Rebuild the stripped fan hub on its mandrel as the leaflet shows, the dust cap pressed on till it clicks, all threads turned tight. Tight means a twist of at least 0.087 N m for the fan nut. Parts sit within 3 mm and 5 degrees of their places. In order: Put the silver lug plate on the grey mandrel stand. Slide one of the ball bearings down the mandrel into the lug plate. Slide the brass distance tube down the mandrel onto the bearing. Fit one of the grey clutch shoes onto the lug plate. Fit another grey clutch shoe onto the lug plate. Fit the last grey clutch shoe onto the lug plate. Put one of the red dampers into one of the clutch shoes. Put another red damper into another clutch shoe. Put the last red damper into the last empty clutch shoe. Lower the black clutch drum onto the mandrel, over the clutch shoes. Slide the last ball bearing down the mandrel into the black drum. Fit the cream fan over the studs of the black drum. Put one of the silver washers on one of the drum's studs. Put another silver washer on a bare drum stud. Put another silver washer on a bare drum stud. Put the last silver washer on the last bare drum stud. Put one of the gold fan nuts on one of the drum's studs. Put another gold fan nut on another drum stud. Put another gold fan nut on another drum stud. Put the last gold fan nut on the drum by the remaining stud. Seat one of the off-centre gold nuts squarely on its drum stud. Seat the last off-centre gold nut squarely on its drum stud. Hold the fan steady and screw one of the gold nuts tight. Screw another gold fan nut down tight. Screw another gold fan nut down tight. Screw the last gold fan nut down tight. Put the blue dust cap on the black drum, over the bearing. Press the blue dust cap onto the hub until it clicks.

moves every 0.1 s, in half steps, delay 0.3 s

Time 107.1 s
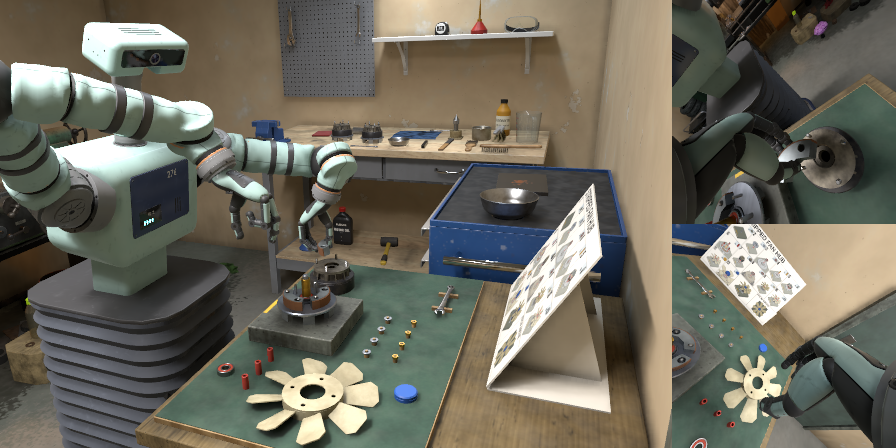C520 R465582465500600500592500462031t512509604i513569605m505537562e387516428 L489618546528596495594472481016t513475604i521446605m504446605e491584612

L490492470500536500500e510474457
L491492469499536502500e507474458
L490492470501536503500e506474456
L492492471502536501500t502477491i497513495m500512494e504474455
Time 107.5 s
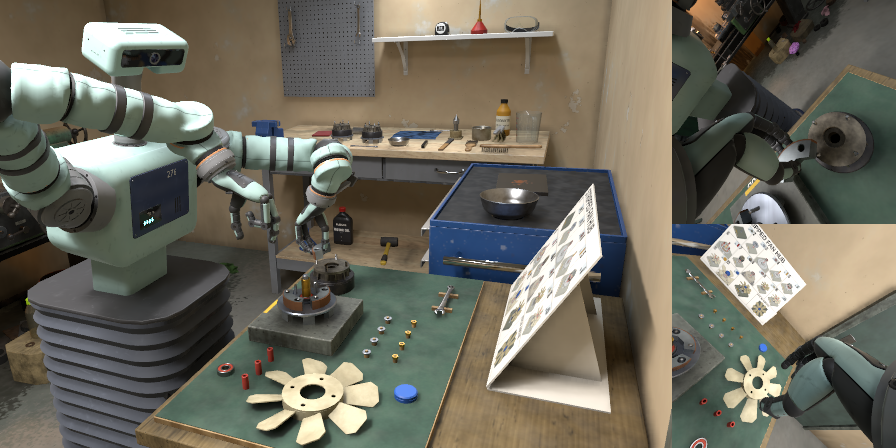C520 R465582464500600500592500462031t512509604i513569605m505537562e387516428 L487617539524596489586474456016t513475604i521446605m504446605e494578603

L492492471500534500500e502474459
L490490470500534500500e500474458
L490492470500536500500e498474457
L492492471502536501500e497476456
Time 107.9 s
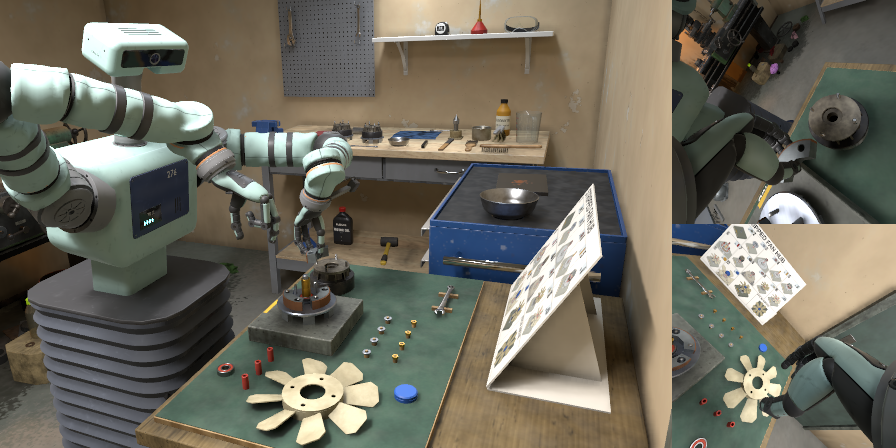C520 R465582464500600500592500462031t512509604i513569605m505537562e387516428 L486616532518597484571476434016t513475604i520446605m504447605e495572594

L492492471502536501500e496476457
L491492469500536500500e494476461
L491490469500534500500t501477491e492478460
L490492470502534501500e490480459
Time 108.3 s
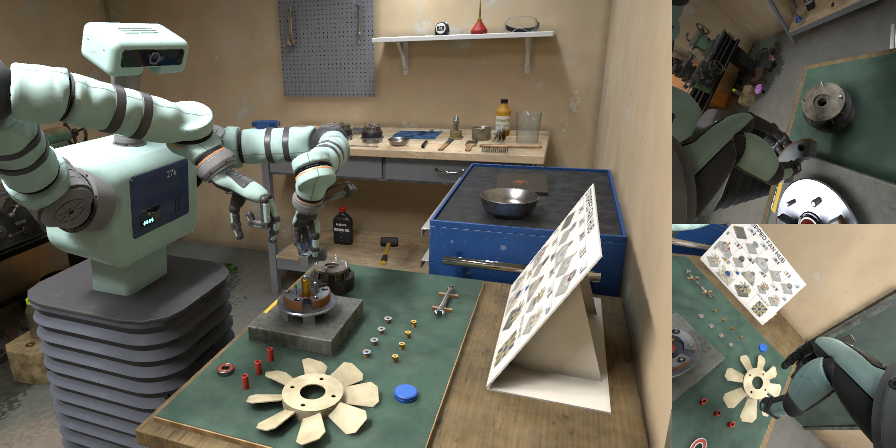C520 R465582464500600500592500462031t512509604i513569605m505537562e387516428 L484615525512597481550477416016t513475604i519446605m504447605e495566584

L490498470502536501500e490488459
L492504471500534500500e490492463
L495516478500528500500
L495526485500520500500
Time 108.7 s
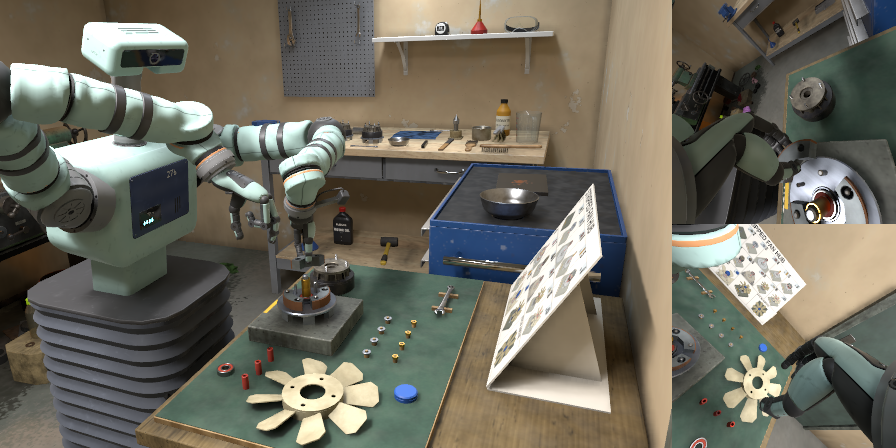C520 R465582464500600500592500462031t512509604i513569605m505537562e387516428 L482614517506598480525479406016t512475604i519446605m504446605e493561575

L496520495498510499500
L499506502
hold
hold
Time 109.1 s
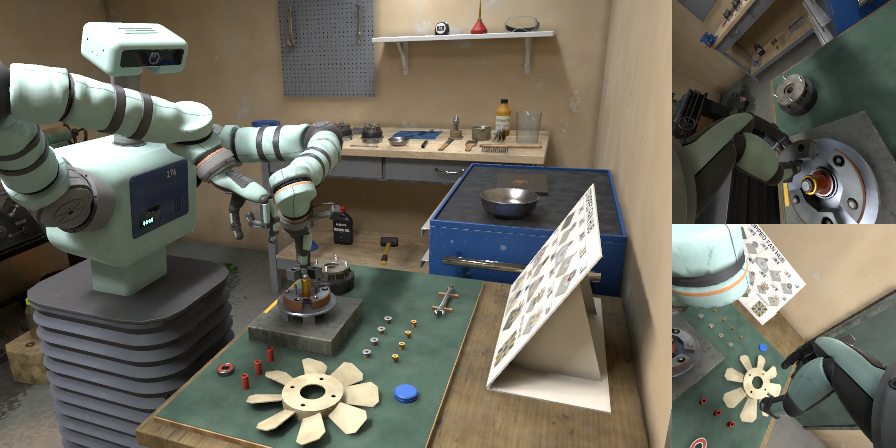C520 R465582464500600500592500462031t512509604i513569605m505537562e387516428 L480619512501598480507480402016t512475604i519446605m504446605e492562568

hold
Lt501478491
hold
L500498504
hold
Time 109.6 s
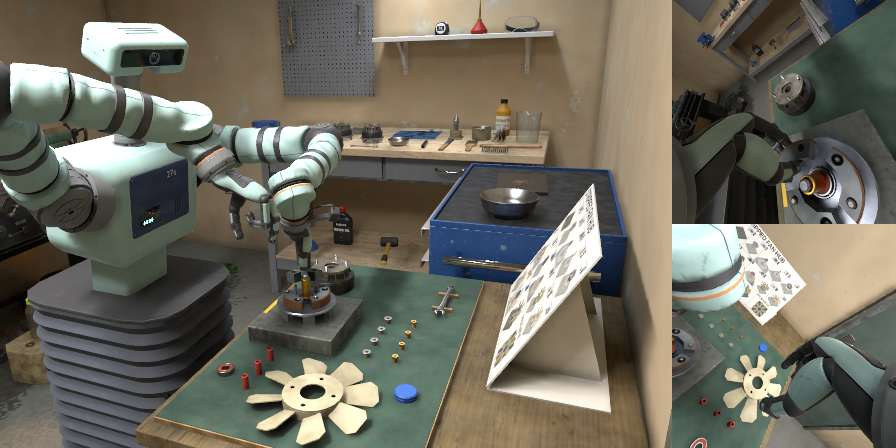C520 R465582464500600500592500462031t512509604i513569605m505537562e387516428 L481620512502598479507479403016t512475604i519446605m504446605e492564568

hold
hold
L501498503502498501500
L501500503
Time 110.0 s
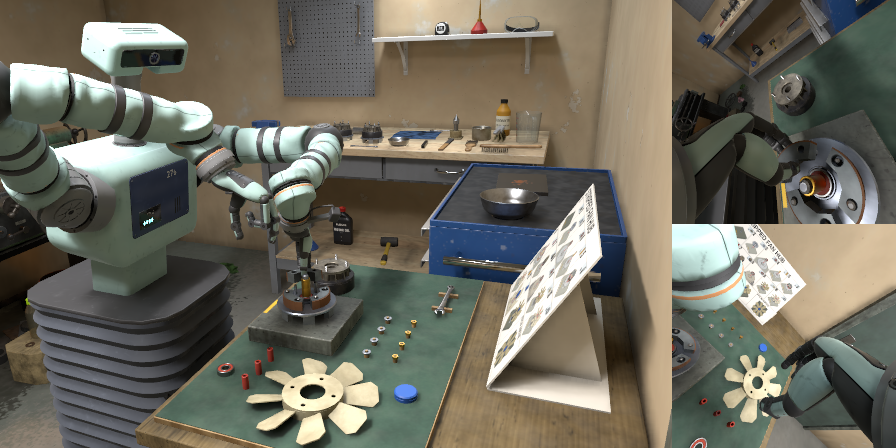C520 R465582464500600500592500462031t512509604i513569605m505537562e387516428 L481620513502598479507479403016t511475604i519446605m504446605e492564569

L501500503502496501500
L500500504502496501500
L498502503
L499506502
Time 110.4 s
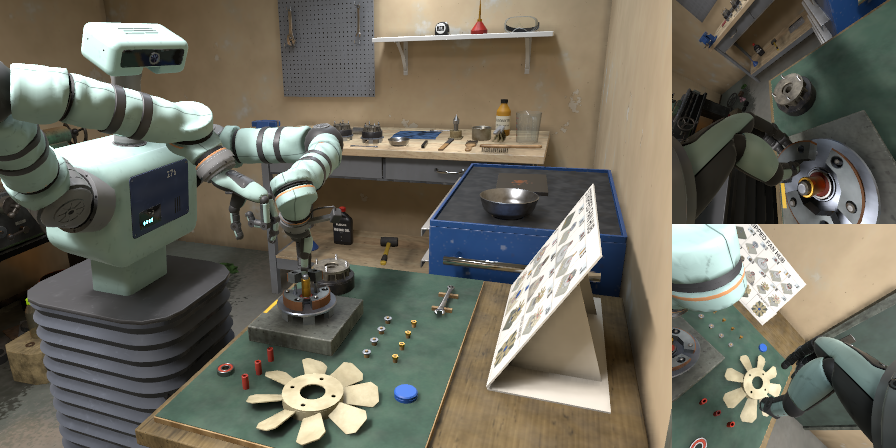C520 R465582464500600500592500462031t512509604i513569605m505537562e387516428 L481620513501598480508480402016t511475604i519446605m504446605e492564568

L499506502
L499506502
L499516502
L499524502
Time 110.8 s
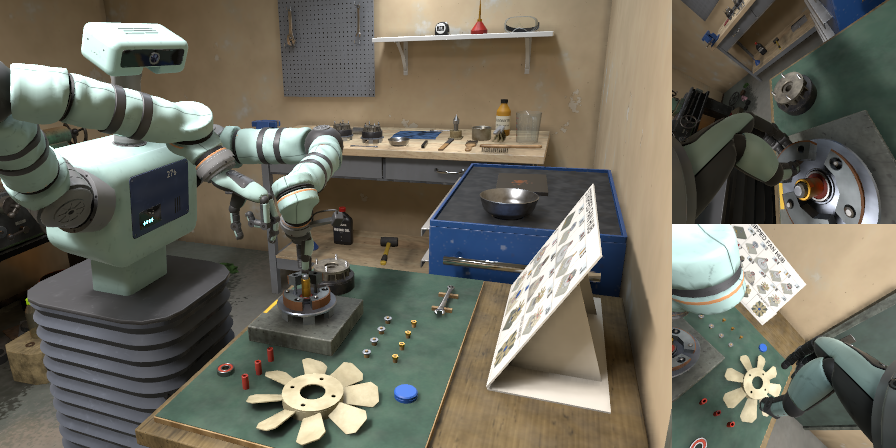C520 R465582464500600500592500462031t512509604i513569605m505537562e387516428 L481622513501598481510481402016t511475604i519447605m504446605e492565568

L499518502
L499508502
L498502503
hold
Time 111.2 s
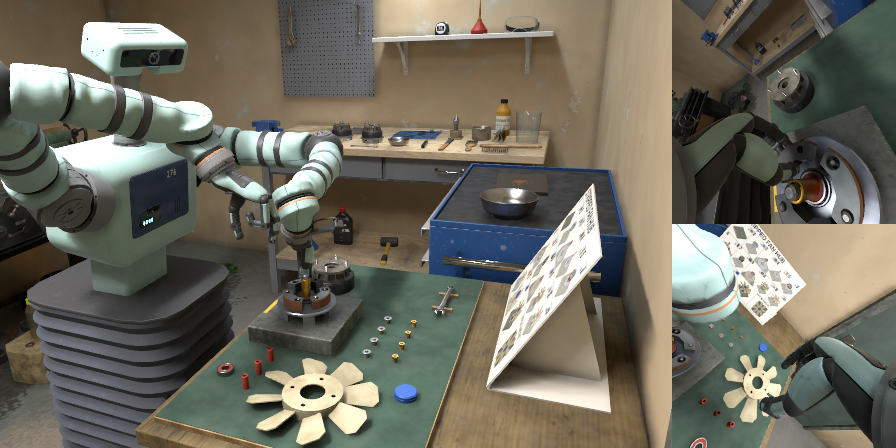C520 R465582464500600500592500462031t512509604i513569605m505537562e387516428 L481626513501598481510481402016t510475604i519447605m504446605e492568568

hold
Rt500504500i500497500 L499498502t502483495i499509497m500510496
Rt500510500i500491500 Lt501494499i500503499m500503499
Rt500506501i500493501 Lt500501500i500499500m500499500
Rt501509499i501492499m500500499 Lt500501500
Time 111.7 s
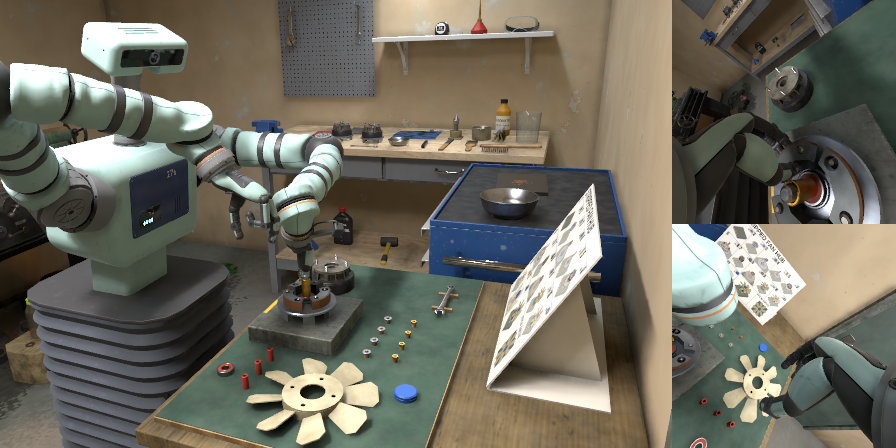C520 R465582464500600500592500462031t512509604i513569605m505537562e387516428 L481627513501598481510481402016t510475604i519447605m505446605e492569568

Rt500500501i500499500m500500501 Lt500501500i500498500m500498500
Rt500503500i500495500
Rt500503500m500500501
Rt500506499i500495499 Lt500500499
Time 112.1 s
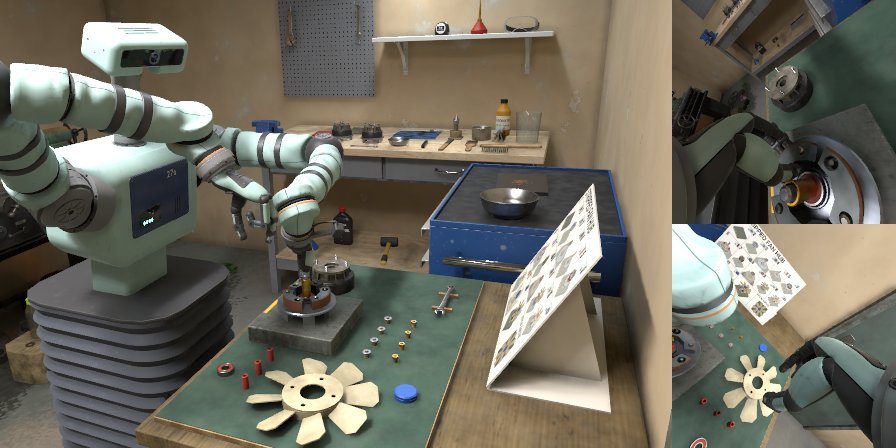C520 R465582464500600500592500462019t513517604i513561605m505537562e387516428 L481627513501598481510481402020t510477604i519445605m505445605e492569568

Rt501518495i502484495m500500498 Li500501500
Rt500501500i500498500m500500499 Lt500501499
R499500502t501506499i501493499m500500498 L498494503
R496518502500494500500t500493502i499508502m500500501 L497478501
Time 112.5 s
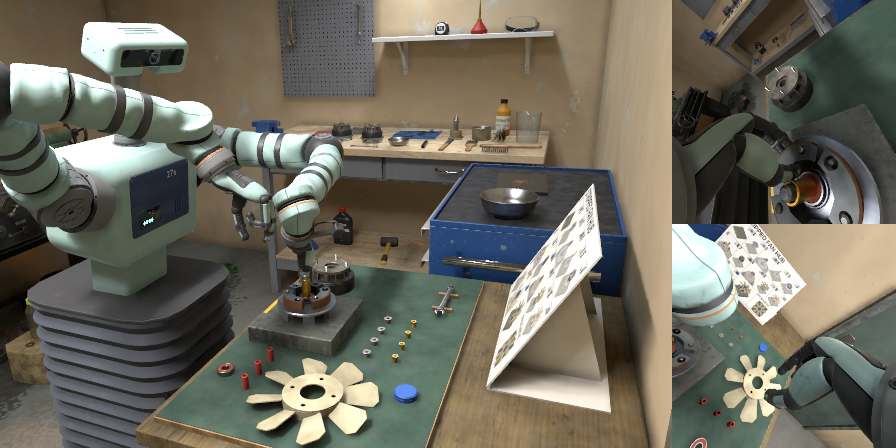C520 R465582464500600500592500462013t513521604i513557605m505536563e387516428 L481627513501598481510481402021t510478604i519444605m505444605e492569568

R494540501500486500500i499506501 L499456502
R493564500500480500500 L501428506
R491580499500474500500 L505412515502500501500t500501501i500499500e494414513
R488586500501472498500 L518430546504500500500t501501501m500499500e499424539
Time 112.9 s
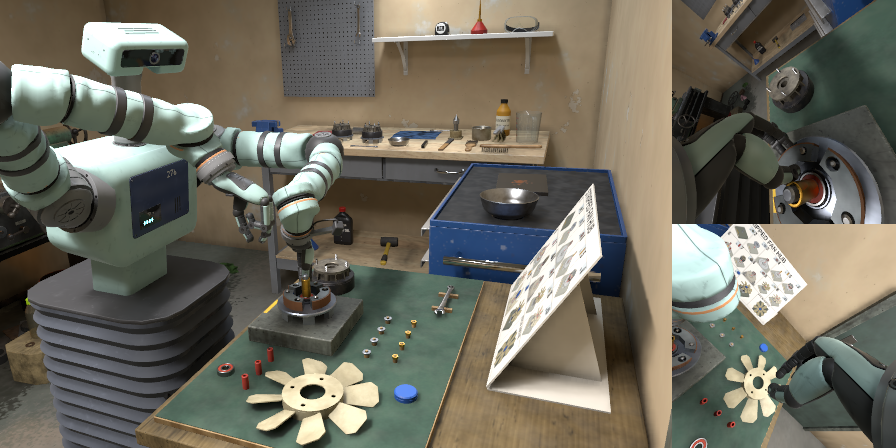C520 R465584464500600500593500464003t513527603i514550604m505536561e387517428 L481625513501598480510480402021t510478603i519445605m505444605e492568568

R490588501501472498500 L535458578504500500500t502501501i501498500m501499500e506450567
R492588502500470500500 L543476594506500501500t502500501e506464579
R492588502500470500500 L544482600507500500500e501464578
R490588501500472500500e519568472 L544486600507500500500e497468578
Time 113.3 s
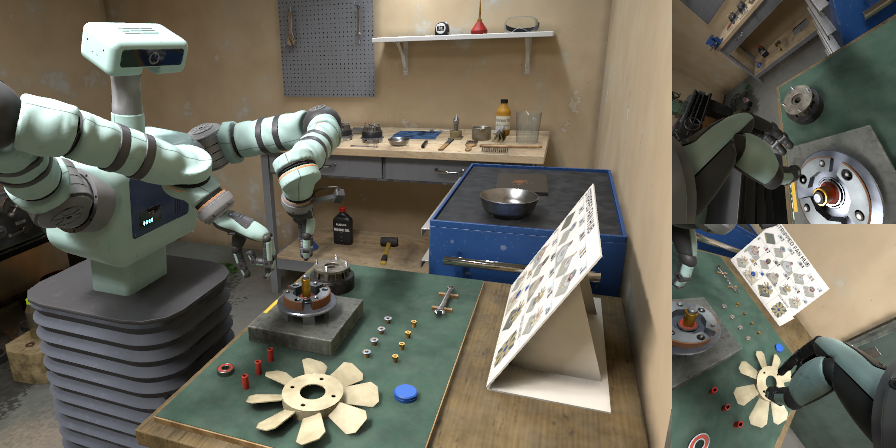C520 R463601464500600500598500481011t513523604i513556605m505536562e391524423 L483610517502598482509481402023t510479604i519444605m505443605e492552573

R491582499501474498500e514578469 L544484597509500501500e490476578
R494566499501482498500 L544482597509500501500e487476572
R494548499500492500500 L542486596509500501500e484482572
R497526501 L543486599507498500500e479480565
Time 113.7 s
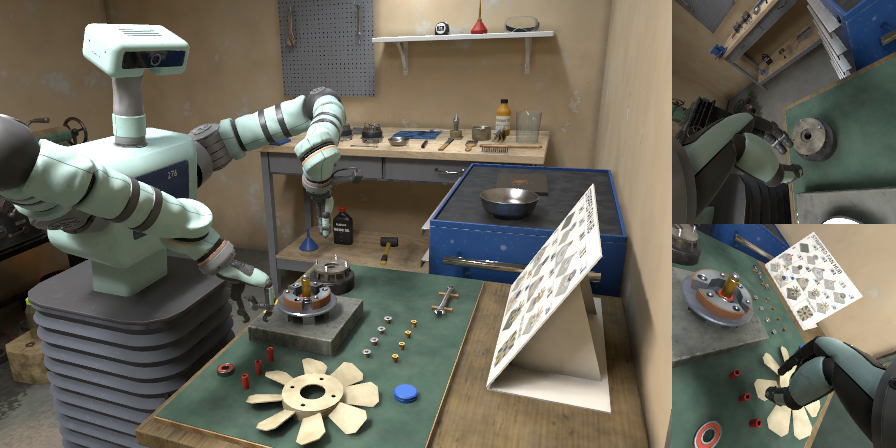C520 R462622464499600500600501504011t513523604i513556605m505536562e396537417 L493606538501599485509485402024t512479605i520443605m506443605e492544592

Re501518494 L546486601507500500500e476484565
R499498502 L544484600507500500500
L544484597507500500500e475494555
L544486597509500501500
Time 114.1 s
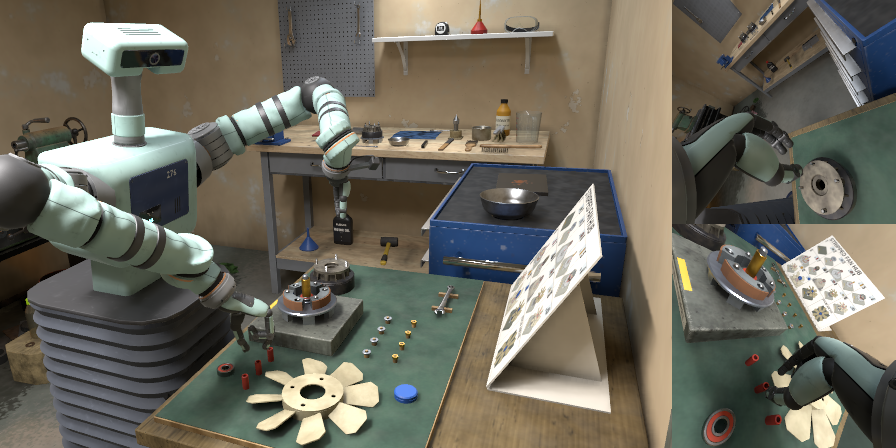C520 R461633463499600500599501513011t513523604i513556605m505536562e398546414 L503603559501599490510490401024t512479605i520443605m506443605e488539609

L544486597510500499500
L544484597508500498500
L541488593507500500500
L531508573507500500500
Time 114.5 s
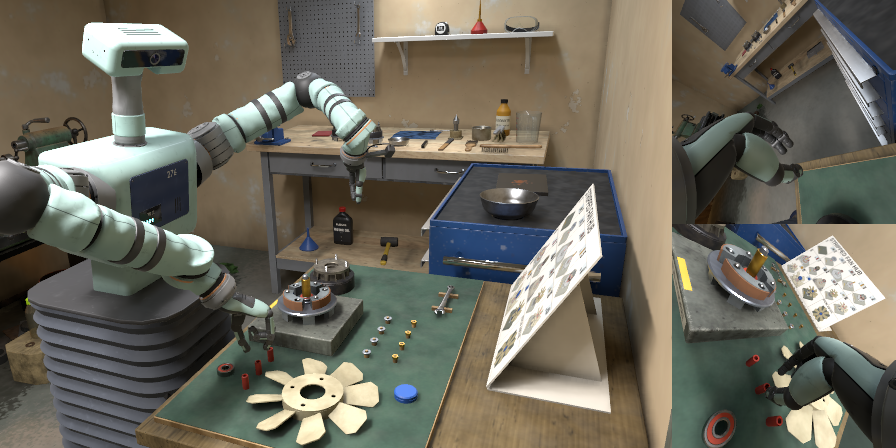C520 R461634463500600500599500513011t513523604i513556605m505536562e397548414 L513600581500600494510494401024t512479605i520443605m506443605e482538623

L520524548
L510520522
R498498499501498498500 L501508506
R497498501
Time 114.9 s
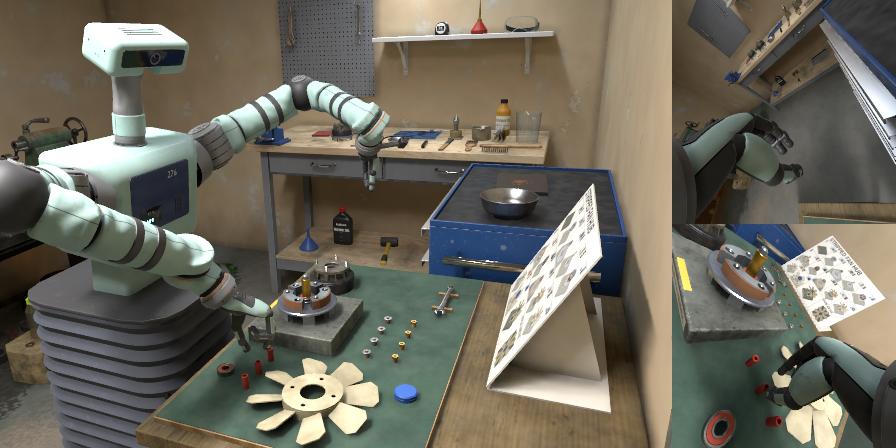C520 R461633464500600500599500513011t513523604i513556605m505536562e397548414 L522599600499600499510499401024t512479605i520443605m506443605e477541632

R497498501500500500500
hold
hold
hold
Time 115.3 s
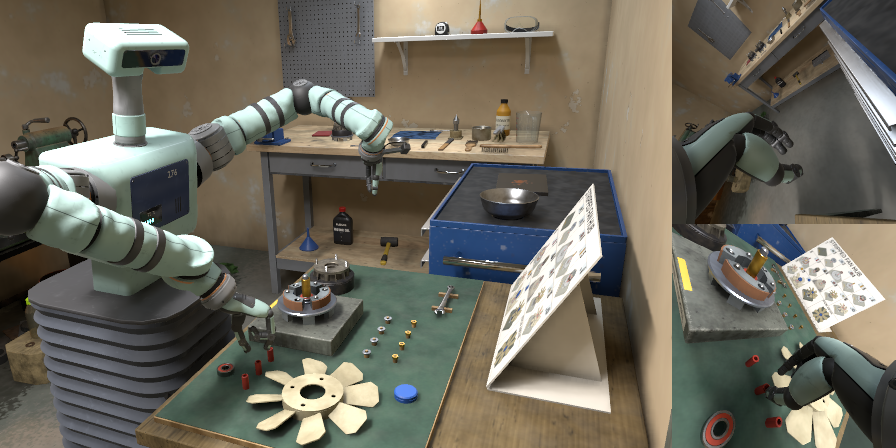C520 R461634464500600501599500513011t513523604i513556605m505536562e397548413 L523602603500600500510500401024t512479605i520443605m506443605e477543634

hold
R497498498
L497496498
R497498498
hold
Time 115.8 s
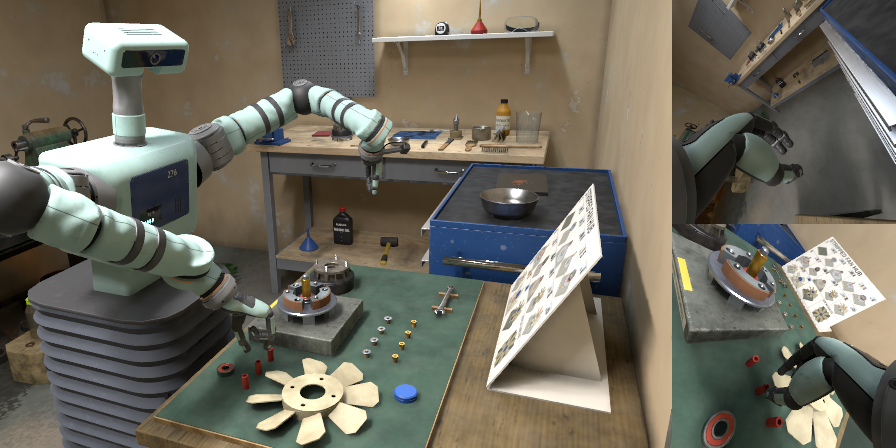C520 R461634464500600500599500513011t513523604i513556605m505536562e397548414 L523602603500600500510500401024t512479605i520443605m506443605e477543634

hold
R498516499
R497532498
R497530501
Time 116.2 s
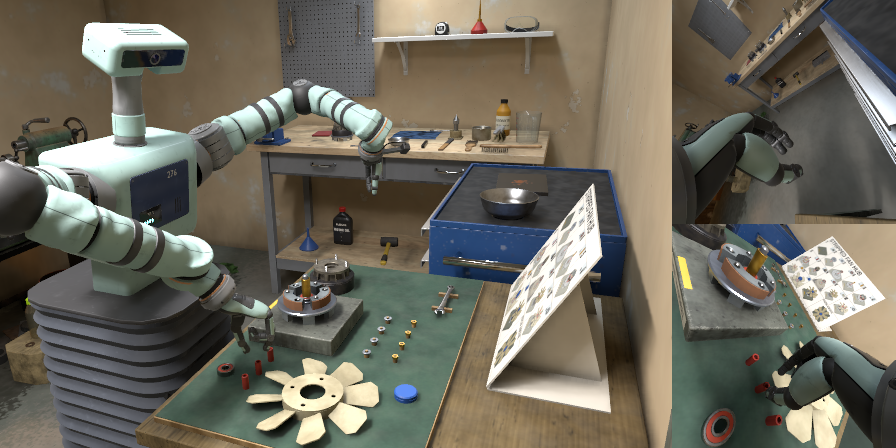C520 R461634463500600500599500513011t513523604i513556605m505536562e397548413 L523602602500600500510500401024t512479605i520443605m506443605e477543634

R497518501498500499500
R497508501e503516499
Re496516495
hold
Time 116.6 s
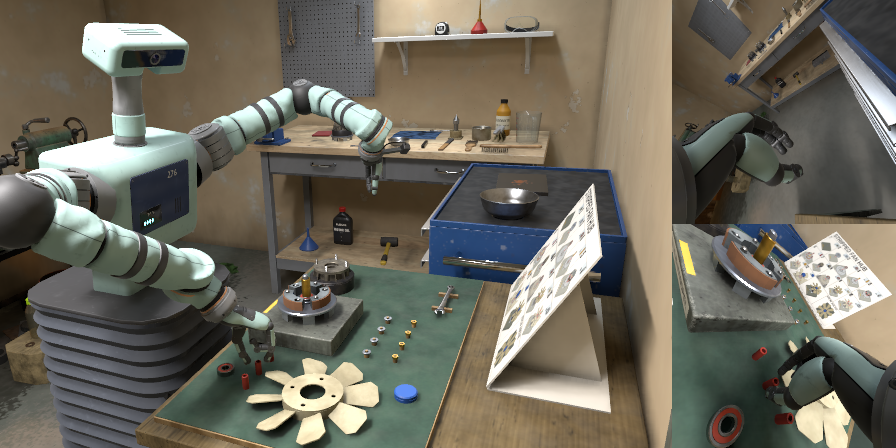C520 R461640463500600500599500513011t513523604i513556605m505536562e399552413 L523602602500600500510500401024t512479605i520443605m506443605e478543633

R498498499
hold
hold
Rt500503500i500498500
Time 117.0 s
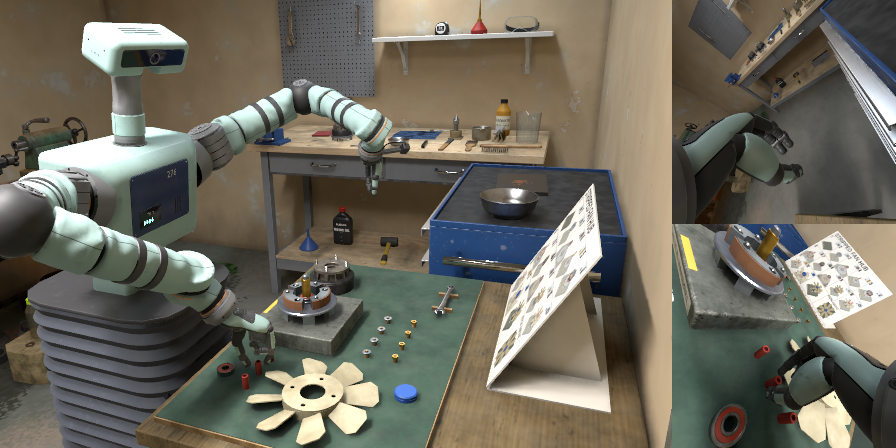C520 R461641463500600500599500513011t513523604i513556605m505536562e398555412 L523602603500600500510500401024t512479605i520443605m506443605e478543633

Rt499505500i500496500
Ri500496500
Rt499504500i500496500
Rt500504500i500496500
Rt500504500i500496500
